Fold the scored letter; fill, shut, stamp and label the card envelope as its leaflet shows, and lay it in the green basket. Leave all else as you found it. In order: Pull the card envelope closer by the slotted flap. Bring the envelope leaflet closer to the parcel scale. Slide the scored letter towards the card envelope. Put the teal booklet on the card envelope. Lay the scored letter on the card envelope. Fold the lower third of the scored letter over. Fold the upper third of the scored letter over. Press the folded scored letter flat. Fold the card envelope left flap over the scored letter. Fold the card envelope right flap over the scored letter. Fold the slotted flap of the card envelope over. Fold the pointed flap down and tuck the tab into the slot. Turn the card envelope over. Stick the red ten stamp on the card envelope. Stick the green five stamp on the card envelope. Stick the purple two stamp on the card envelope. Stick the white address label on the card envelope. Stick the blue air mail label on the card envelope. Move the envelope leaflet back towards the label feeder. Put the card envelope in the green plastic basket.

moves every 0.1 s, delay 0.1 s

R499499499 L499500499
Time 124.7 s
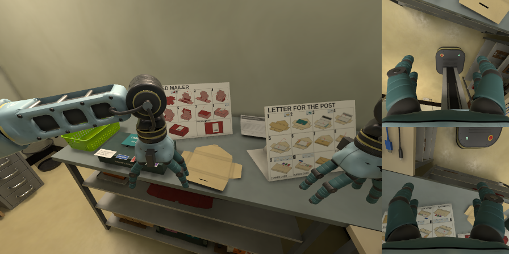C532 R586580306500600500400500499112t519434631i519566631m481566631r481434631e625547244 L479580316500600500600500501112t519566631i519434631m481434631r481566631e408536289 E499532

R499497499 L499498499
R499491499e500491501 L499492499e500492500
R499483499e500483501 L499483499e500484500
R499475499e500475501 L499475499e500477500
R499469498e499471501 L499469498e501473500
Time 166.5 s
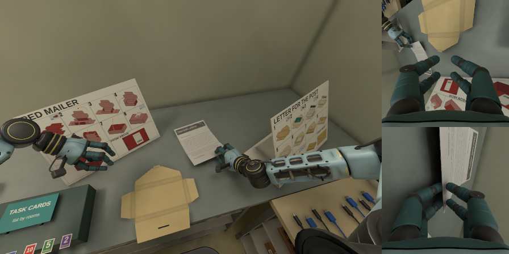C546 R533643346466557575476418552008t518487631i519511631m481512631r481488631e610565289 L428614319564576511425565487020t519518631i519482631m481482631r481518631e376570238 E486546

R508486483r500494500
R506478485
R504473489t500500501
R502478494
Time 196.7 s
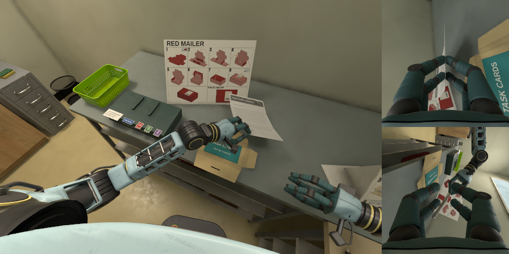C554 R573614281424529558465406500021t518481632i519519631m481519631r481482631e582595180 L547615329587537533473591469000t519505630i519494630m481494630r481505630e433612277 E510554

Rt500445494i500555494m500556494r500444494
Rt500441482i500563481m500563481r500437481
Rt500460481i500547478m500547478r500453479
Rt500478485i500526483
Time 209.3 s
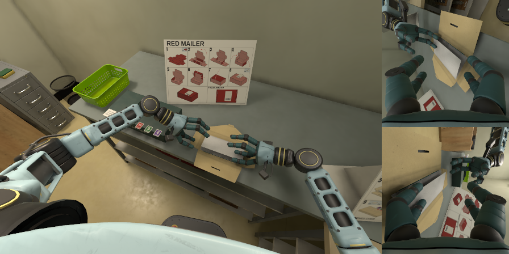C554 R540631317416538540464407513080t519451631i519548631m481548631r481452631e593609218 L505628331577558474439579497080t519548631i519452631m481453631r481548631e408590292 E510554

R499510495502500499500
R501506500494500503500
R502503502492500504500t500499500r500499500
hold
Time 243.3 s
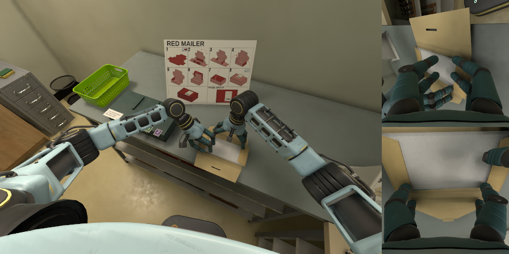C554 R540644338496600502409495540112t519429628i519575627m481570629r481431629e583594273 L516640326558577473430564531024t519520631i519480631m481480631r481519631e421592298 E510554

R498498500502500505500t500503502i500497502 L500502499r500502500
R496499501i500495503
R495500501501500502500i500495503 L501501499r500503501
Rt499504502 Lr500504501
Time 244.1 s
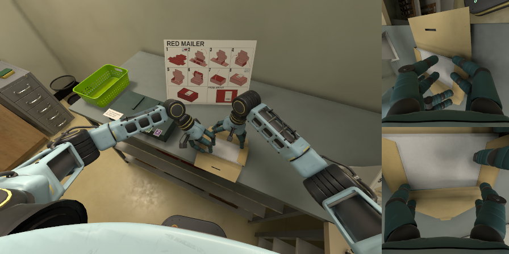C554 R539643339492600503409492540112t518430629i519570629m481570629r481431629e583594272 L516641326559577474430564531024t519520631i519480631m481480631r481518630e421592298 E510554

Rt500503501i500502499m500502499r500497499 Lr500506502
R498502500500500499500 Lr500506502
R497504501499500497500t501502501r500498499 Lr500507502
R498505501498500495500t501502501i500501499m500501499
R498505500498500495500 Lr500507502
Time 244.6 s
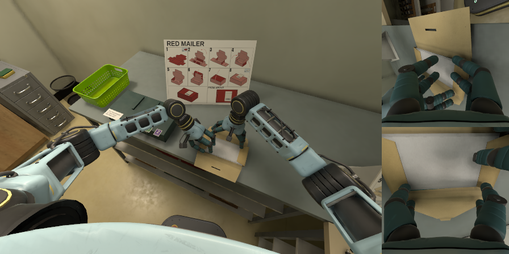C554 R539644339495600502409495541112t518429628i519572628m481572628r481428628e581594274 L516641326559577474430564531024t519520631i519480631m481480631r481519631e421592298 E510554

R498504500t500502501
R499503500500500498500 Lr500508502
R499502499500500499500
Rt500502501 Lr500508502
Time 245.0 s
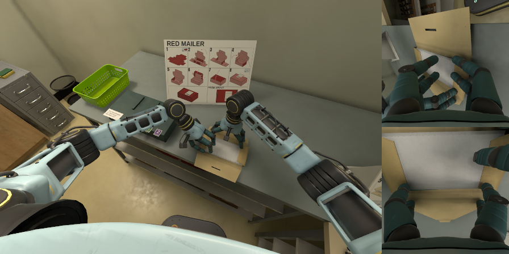C554 R538645340500600500409500540112t519428628i519572628m481572628r481428628e580593275 L516641326559577474430564531024t519520631i519480631m481480631r481519631e421592298 E510554

Lr500508502
hold
R500502499i500499500
Rr500501500 L501500499r500509502
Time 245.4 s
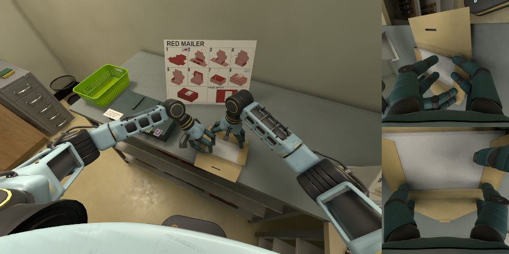C554 R538645339500600500409500540112t519428628i519573627m481572628r481428628e580593275 L516641326559577474430564531024t519520631i519480631m481480631r481519631e421592298 E510554

Rt500507503i500491504m500491504r500510504 L504497497
Rt500513504i500481506m500482506r500519506 L508492495500499500500
Rt500519506i500472508m500473507r500527507 L509488493499498499500
Rt500515505i500475508m500480505r500519505 L505485492499495497500r500504501
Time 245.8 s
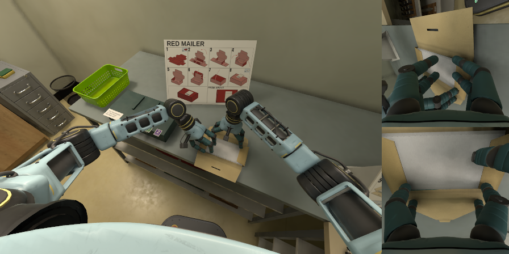C554 R538644340500600500409500540112t519434630i519568629m481561632r481440632e580593275 L518639325559577474430564531024t519520631i519480631m481480631r481525632e421592298 E510554

Rt500506503i500486505m500494502r500505502 L493485490498491493500r500496499
Rt500489496i500508497m500520494r500478493 L480488487497488491500r500494498
Rt500486495i500511496m500522494r500473491 L465494483497490492500r500494498
Rt500486495i500512496r500475490 L456501479r500496499
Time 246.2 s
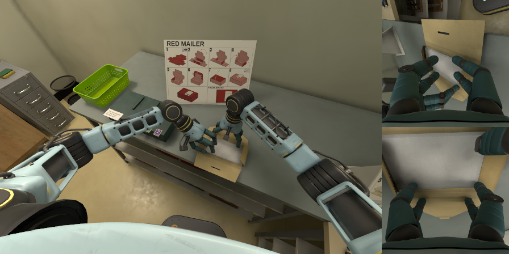C554 R538644340499600500409499540111t519436631i519563631m481558633r481440633e580593275 L515634322567571479432570522024t519520631i519480631m481480631r481523632e410593292 E510554

Rt500492497i500509497r500492497 L458510474499498498500
Ri500507497r500502501 L467517469
Rt500500499r500505502 L480520467
Rt500501500i500502499r500504502 L490519469
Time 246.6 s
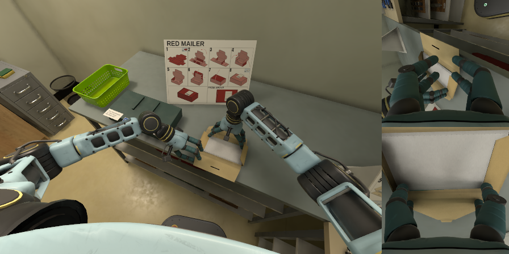C554 R539645339499600500409499540112t519425627i519573628m481569630r481427628e580593275 L502638313570569481433572519024t519520631i519480631m481480631r481520631e398590282 E510554

Rt500503501i500500499 L501514476
Ri500499501 L508507484
Rt500504502i500498501 L511499491
Rt500504502i500497501r500501500 L510494494
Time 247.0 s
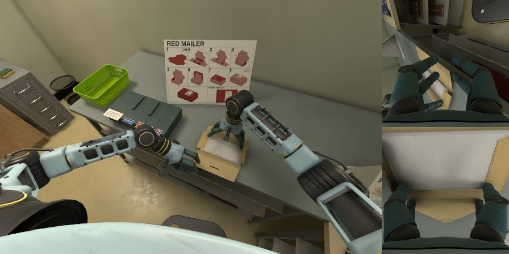C554 R539645339500600500409500540112t519427627i519574627m481569629r481430629e580593275 L502642305570569481433572519024t519520631i519480631m481480631r481520631e397591280 E510554

Rt500504502i500496501 L510491496
Rt500504502i500496502 L510488498
Rt500504502i500495502 L511483502
Rt500504502i500495503 L512479506e507497513
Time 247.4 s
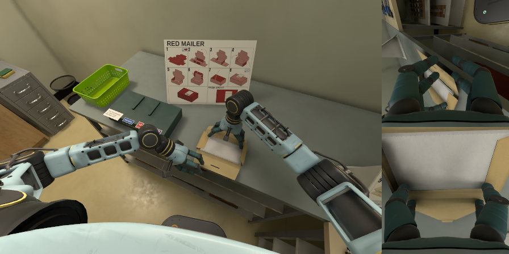C554 R539645339500600500409500540112t519429628i519573627m481569629r481430629e580593275 L505639304569569480433572519024t519520631i519480631m481480631r481520631e399592282 E510554

Rt500505502i500494503 L512477510502500499500
Ri500494503 L512478514504500497500
Ri500493503 L512481517506500496500
L512486520509500495500
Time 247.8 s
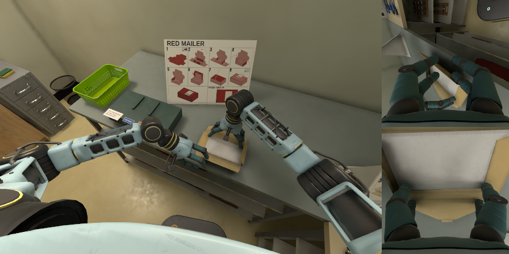C554 R538644339500600500409500540112t519430629i519572628m481569629r481431629e580593275 L509631308571569482435573521024t519520631i519480631m481480631r481521631e401591286 E510554

Ri500493503 L512493522510500495500r500498500
Ri500492503 L513499522511500496500
L510510515
Ri500492503 L507518508
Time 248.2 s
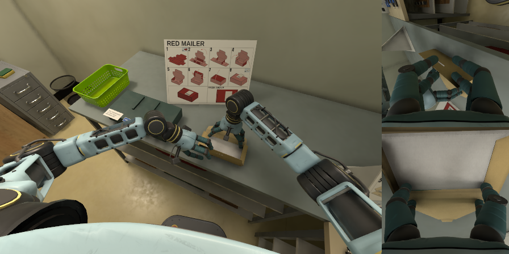C554 R538644340500600500409500540112t519431629i519571629m481569629r481431629e580593275 L513629316574566490439573529024t519520631i519480631m481480631r481520631e405592288 E510554

Ri500492503 L506519508502500498500
L507514512504500496500r500501500
L507511514508501492500
Ri500493503 L505510512512501491500
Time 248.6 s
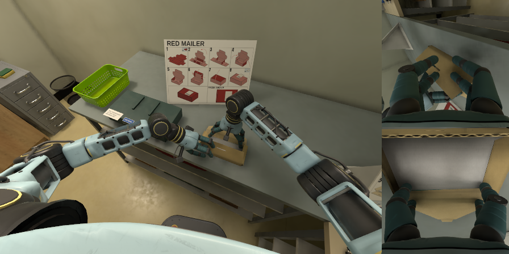C554 R539644340499600500409499541112t518431629i519569629m481569629r481431629e580593275 L516635319576564492441574532024t519520631i519480631m481480631r481517630e407595287 E510554

R500503499i500494503 L504511511510501493500r500504501
L503510509r500507502
Rt500501500i500496502 L504508508497500500500r500510504
R500503499 L504506508491500502500r500514505
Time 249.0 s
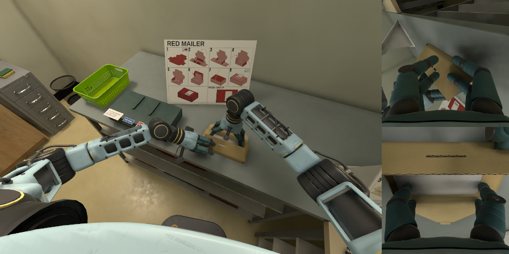C554 R539644340499600500409499541112t518432630i519567630m481569629r481431629e580593276 L517638323581559497447575540024t519520631i519480631m481480631r481510627e408596286 E510554

R500500499i500497501 L504505508487500504500r500518506
R500496499t501500500i500498501 L503505507485500504500r500521507
R500490499 L503503504489500503500r500522506
R500486498t500499500i500499500 Lr500517504
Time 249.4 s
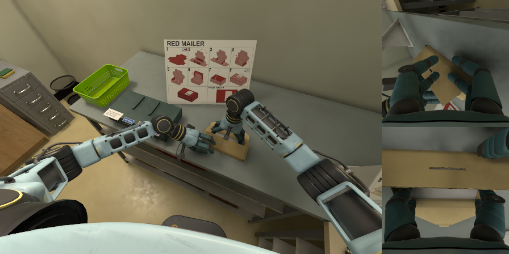C554 R538643340499600500409499541112t519433630i519566631m481569629r481431629e580593275 L517640325579561488444578529024t519520631i519480631m481480631r481521632e412597288 E510554

R500488498t500498500i500502499 L500498498498500501500r500504500
Ri500504499 Lr500493498
R500497499i500504499 Lr500490498
Ri500502499
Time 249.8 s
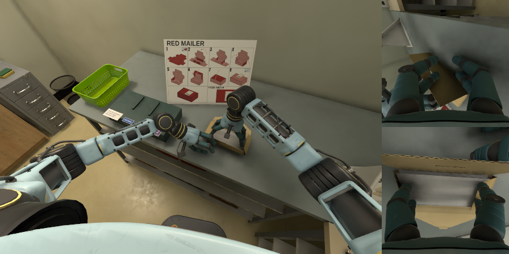C554 R539640339500600500409500541112t519431630i519568630m481569629r481431629e581592276 L518639325578561486444578526024t519520631i519480631m481480631r481526632e412597289 E510554

hold
hold
R499494499
R499488501 L500500499
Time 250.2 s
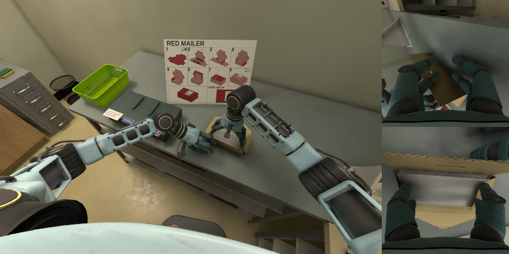C554 R538640339500600500409500540112t519430630i519569629m481569629r481431629e580592275 L518639325578561486443578526024t519520631i519480631m481480631r481521632e412597289 E510554

R503484509500501500500
R509485518500503500500
R517489530500505500500
R521494537500507500500
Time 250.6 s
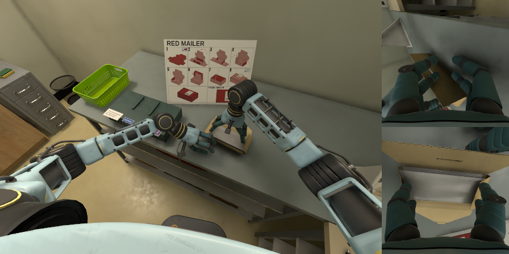C554 R540635344500600500409500542112t519430630i519569629m481569629r481431629e579588279 L518640325578561486443578526024t519520631i519480631m481480631r481521632e412597289 E510554

R516497529
R509499515
hold
hold
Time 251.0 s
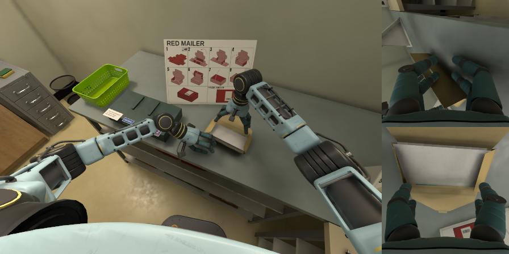C555 R545634352500600499412500547112t519430630i519569629m481569629r481431629e576584282 L518640325578561486443578526024t519520631i519480631m481480631r481521632e412597288 E510554

hold
hold
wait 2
R501500498
hold
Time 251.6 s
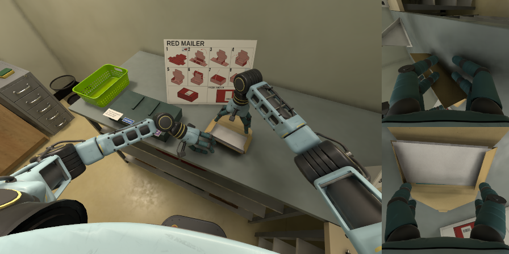C554 R545634353500600500412500547112t519430630i519569629m481569629r481431629e576584283 L518640325578561486443578526024t519520631i519480631m481480631r481521632e412597288 E510554

hold
hold
R509500499500504500500t500496498i500504498m500504498r500496498 L497498496
R517501499500507500500 L494497493
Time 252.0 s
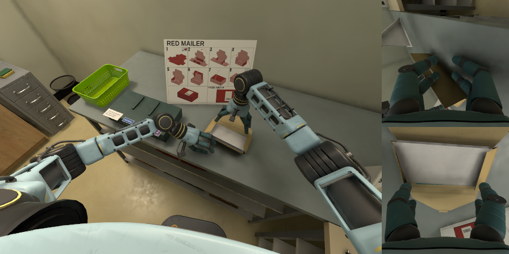C554 R546634352500600500412500548112t519430629i519570629m481570629r481430629e577585282 L517639324578561486443578526024t519520631i519480631m481480631r481521632e412597288 E510554

R516505499t500497498m500503498 L491495491500501501500
R509508499 L491493493499503502500
R501508500501501500500i500501499 L491490497498505505500
R497506501502500501500 L493487502498507507500
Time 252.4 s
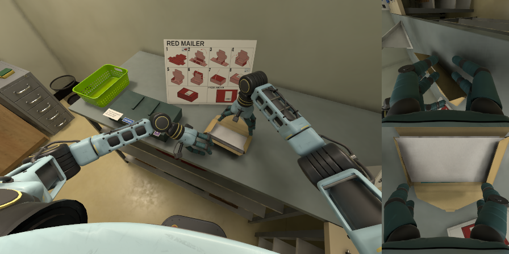C554 R550637353500600500415500552112t519427627i519573628m481573627r481427627e578585281 L514637322576563484442577527024t519520631i519480631m481480631r481521632e409595288 E510554

R495505502502500503500 L494485505498509508500
R494505503503500504500 L495485506498509508500
R494505502503500505500 L496490504498506506500
R495505501504500506500
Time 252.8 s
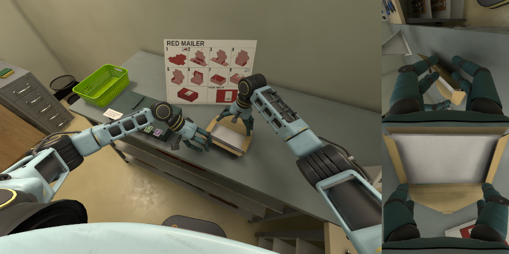C554 R548639354496600503415495552112t519427627i519573627m481573627r481427627e578586281 L512633324568569475438572531024t519520631i519480631m481480631r481521632e412592293 E510554

R497505501504500506500 L499498499
R498506500503500505500
R499506500
R499507499500500499500
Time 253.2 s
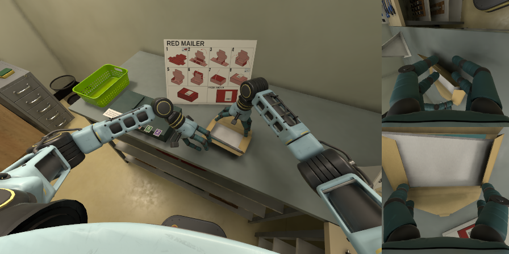C554 R547641355490599506415488552112t519427627i519573627m481573627r481427627e579588279 L512632324567569475438572531024t519520631i519480631m481480631r481521632e412591294 E510554

R499506500498500496500
R500506499497500494500
R500506499496500494500t500501500
R500506499497500495500
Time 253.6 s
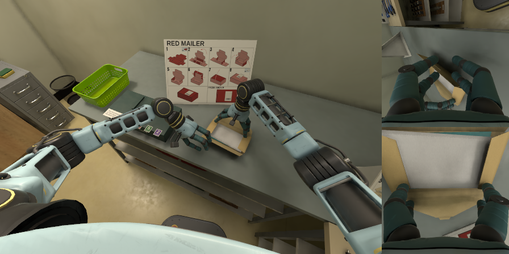C554 R547643355496600503415495552112t519427627i519573627m481573627r481427627e576587281 L512632324567569475438572531024t519520631i519480631m481480631r481521632e412591294 E510554

R500506499497500495500
R500507498
R501505498499500498500
Rt499501500
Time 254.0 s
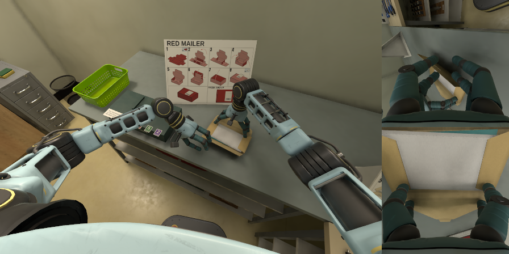C554 R547645355500600500415500553112t519427627i519575626m481573627r481427627e573586283 L512632324567569475438572531024t519520631i519480631m481480631r481521632e412591294 E510554

hold
R500504499i500497502
Rt500499499i500498501m500498500r500502500
Rt500502501i500493503m500493503r500507503
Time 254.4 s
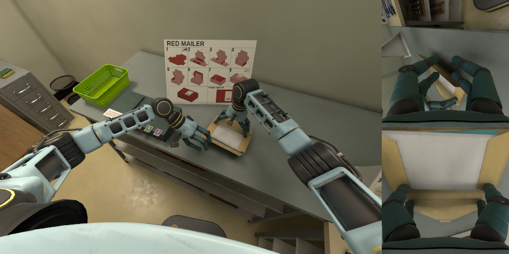C554 R547645355499600500415500553112t518427626i519575626m481573627r481427627e573586283 L512633325567569475438572531024t519520631i519480631m481480631r481521632e412591294 E510554

Rt500506503i500488505m500488505r500512505
Rt500511504i500481507m500484505r500516505 L501499501
R501505499t500508504i500485506m500491503r500509503 L505497506499500500500
R501507499t500504502i500490504m500500499r500501500 L509493512
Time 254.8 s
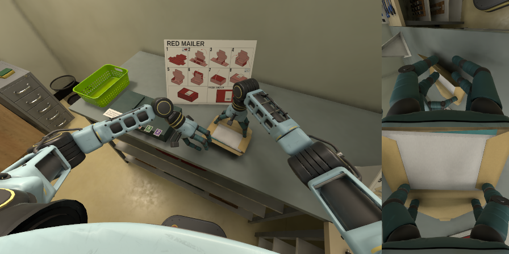C554 R547644355499600500415499553112t518431628i519571627m481559632r481440632e573586283 L512632325567569474438572531024t519520631i519480631m481480631r481521632e413591295 E510554

Rt500500501i500495503m500507498r500495498 L511491516501500499500
Rt500499499i500497501m500509497r500492497 L512490518503500497500
Rt500498499i500499501m500508497r500492497 L513492519505500496500
Rm500506497r500493497 L514495519506500495500
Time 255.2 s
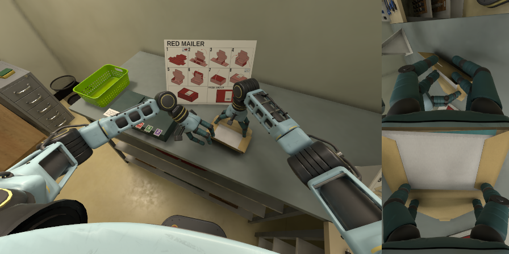C554 R547645356499600500415499552112t518429627i519572627m481567629r481433630e573586284 L516629331569568476440573533024t519520631i519480631m481480631r481521632e418591298 E510554

Ri500500501m500505498r500495498 L514499519506500496500
Rt500498500 L514503518505500496500r500499499
Ri500499500m500503499r500497499 L512509517505500496500
Ri500499500 L511513515506500495500
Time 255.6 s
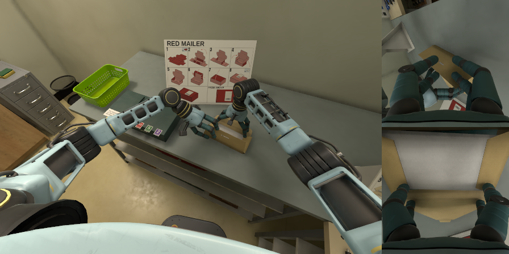C554 R547645355499600500415499552112t519427627i519575626m481572627r481429628e573586283 L521630338573566480444574538024t519520631i519480631m481480631r481520631e423592299 E510554

R501506498 L508518510509501492500
Rt500500499r500499499 L505520507511501489500
L503520504509501491500r500502501
L502517503504500495500
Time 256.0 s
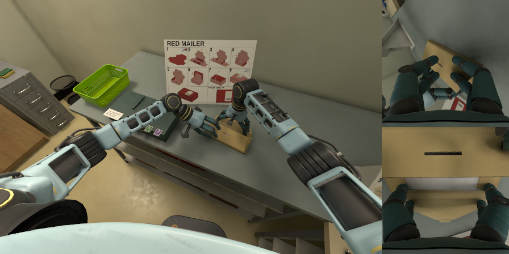C554 R547645355499600500415499552112t519426626i519576625m481573627r481427627e573586283 L523636341579559485453575546024t519520631i519480631m481480631r481518630e425596296 E510554

Rt500501501i500496503m500499501r500501501 L502511504497500500500r500503501
R500504499t500505503i500491505m500494503r500506503 L502507505492500504500r500504501
R500500499t500508504i500485507m500488505r500512505 L503504505488500506500
R500496499t500506503i500487505m500492503r500508503 L503503505487499506500r500505502
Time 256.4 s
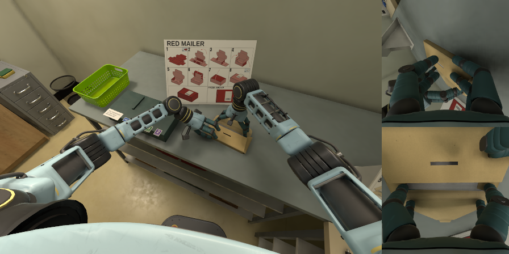C554 R547645355499600500415500552112t519427627i519575626m481568630r481432629e573586283 L524639343578560481451577541024t519520631i519480631m481480631r481517630e429596298 E510554

R501491498t500503502i500491504m500498501r500502501 L502502503490499505500r500506502
R501487498t500500499i500496502m500504498r500497499
Rt500498499i500501500m500506498r500495498 L500500499498500501500t500502501r500506502
R500493499t500497499i500505498m500507497r500493497
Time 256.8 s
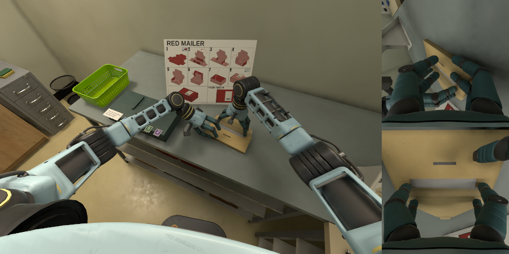C554 R547641354500600500415500553112t519430628i519568629m481567630r481433630e574585283 L524639343576561476448578534024t519519631i519480631m481480631r481518631e432594299 E510554

Rt500495498i500507497m500508496r500492496 Lr500507502
hold
hold
Rm500501499 Lr500508501
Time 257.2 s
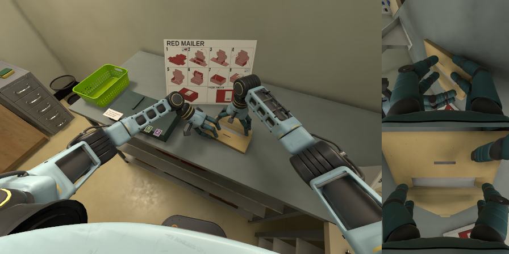C554 R547641355500600500415500553112t519425626i519574627m481574626r481426626e574585283 L524639343576561476448578534024t519520631i519480631m481480631r481518631e432594299 E510554

L500499499
hold
Lr500508502
hold
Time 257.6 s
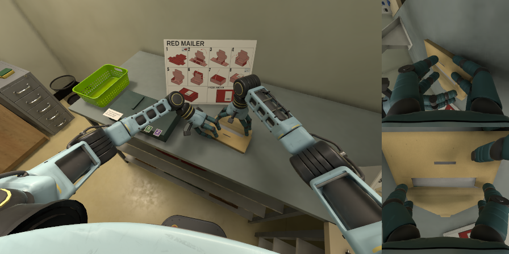C554 R547641355500600500415500552112t519425626i519574626m481574626r481425626e574585283 L524639343576561476448578534025t519521632i519480631m481480631r481520631e432594299 E510554

hold
L499502499
L499504499t499500499
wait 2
Lr500509502
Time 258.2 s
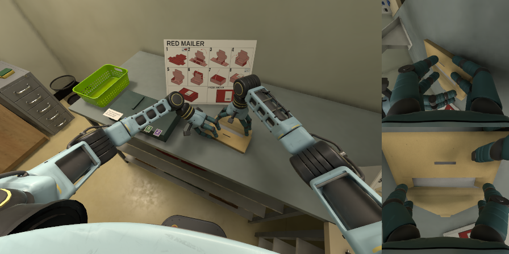C554 R547641355500600500415500552112t519425626i519574626m481574626r481425626e574585283 L524639343576561476448578534024t518519630i519480631m481480631r481518631e432594299 E510554

hold
Lt500502501r500510502
R501498500501499500500t500506504i500493504m500496503r500505503
R502493504504495502500t500512505i500487505m500490505r500511505 Lr500511502
R504487509508490504500t500513504i500487504m500489505r500511505 Lt500502501
R506488514511486506500t500511502i500489502m500489503r500510503
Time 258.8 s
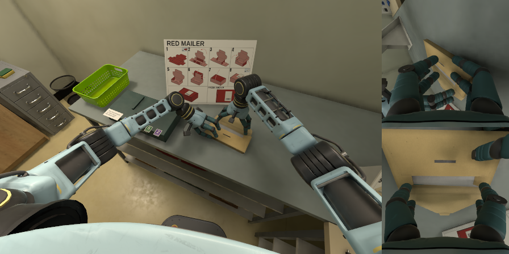C554 R547639356498600504412497548112t519436631i519564631m481567630r481434630e576585282 L524639343576561476448578534024t518519631i519480631m481480631r481518631e432594299 E510554

R507491516513484507500t500513500i500487500m500488501r500514501 Lr500512502
R507495517514484508500t500512500i500488500m500487500r500513500
R507497517514484508500t500512500i500489500m500488500r500512500
R506497517514484508500t500512500i500488500m500488500r500511500 Lr500513502
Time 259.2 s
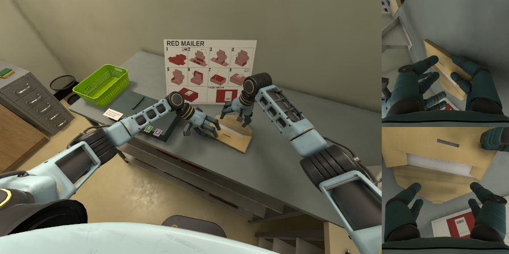C554 R549636363487598518406482528083t519451631i519550631m481552631r481448631e581586280 L524639343576561476448578534024t519520631i519480631m481480631r481519631e432594299 E510554

R507497517514484507500t500512500i500488500m500488500r500512500
R507497517514484507500t500512500i500488500m500488500r500512500
R507497518514484507500t500512500i500488500m500488500r500512500 Lr500513502
R507498518514483508500t500512500i500488500m500488500r500512500 Lr500514502
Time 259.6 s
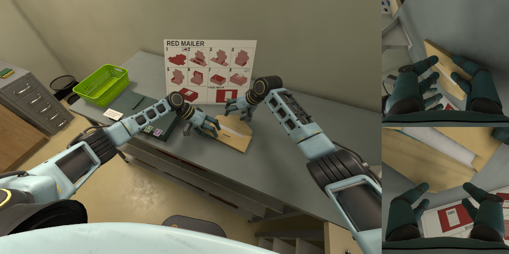C554 R551635369474592530404471505054t519466631i519537631m481539631r481462631e583587278 L524639343576561476448578534024t519520631i519480631m481480631r481519631e432594299 E510554

R506498518514483508500t500512500i500488500m500488500r500512500
R506498517514483508500t500505500i500488500m500488500r500512500
R506498516514485507500t500505500i500495500m500488500r500511500
R504504511510490504500t500504500i500494500m500494500r500506500
